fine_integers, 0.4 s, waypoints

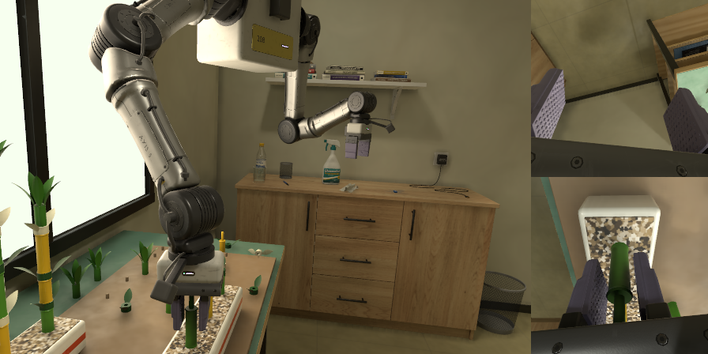R 361 -564 114, 1 0 -100, -78 -62 0, 28. L 273 264 309, 0 0 -100, 0 -100 0, 94. Base. Camera 758 -923 441, -58 79 -18, 80 60 4
36068,-56370,11417,28274,-13686,94,2767,27339,26362,30920,-31416,0,-3,9400,0,0,0

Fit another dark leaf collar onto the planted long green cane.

34309,-56062,18588,28307,-13550,61,2767,27332,26352,30875,-31415,0,1,9400,0,1,-2
